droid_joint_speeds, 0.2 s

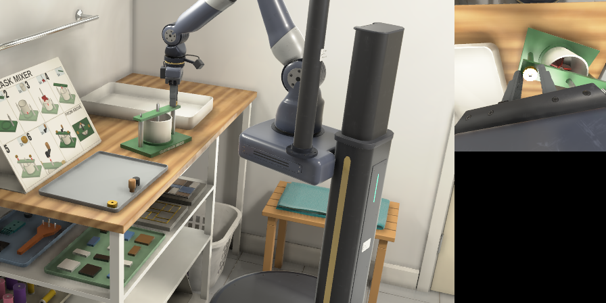R joints -18 37 94 0 49 -21, 469 134 133, 0 -1 -100, -63 77 -1, 32. Torso joints 538. Base. Camera -926 1540 769, 59 -72 -38, -76 -65 7

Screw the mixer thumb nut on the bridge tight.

[-0.01, 0.02, -0.02, 0.01, 0.03, -2.25, 0.71, 0.000, 0.000, 0.000, 0.00]
